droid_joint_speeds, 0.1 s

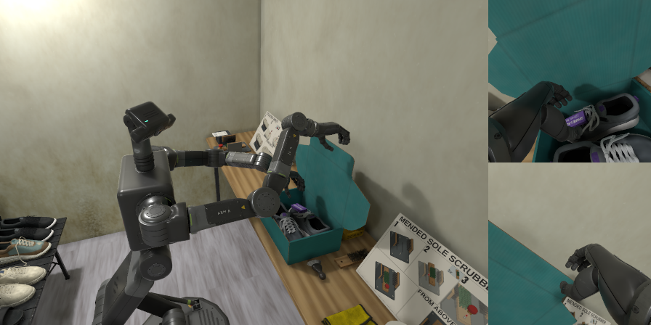R joints 90 4 -39 62 14 -78 30, 712 -76 1289, 51 -7 -86, 86 2 51, 32, tips 16 25 123, 21 70 125, 4 73 125, -12 76 121, -27 78 109. L joints 70 25 -66 89 32 -70 77, 625 53 1006, 22 -29 -93, -97 -19 -17, 57, tips 15 -10 125, 21 -84 126, 4 -80 126, -13 -81 122, -27 -87 109. Torso joints 324. Base. Camera 76 -922 1762, 26 84 -48, 95 -30 -2

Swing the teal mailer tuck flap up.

[0.00, -0.21, 0.00, -0.38, -0.18, 0.47, 0.24, 0.56, 0.000, 0.000, 0.000, 0.000, 0.000, 0.000, 0.000, 0.000, 0.000, 0.000, 0.000, 0.000, 0.000, 0.000, 0.000, -0.19, 0.63, 0.43, 0.30, 0.41, 0.33, -0.09, 0.53, 0.000, 0.019, 0.001, 0.000, -0.020, 0.001, 0.000, 0.000, 0.000, 0.000, 0.000, 0.000, 0.001, 0.011, -0.001, 0.000, 0.000, 0.000, 0.00]
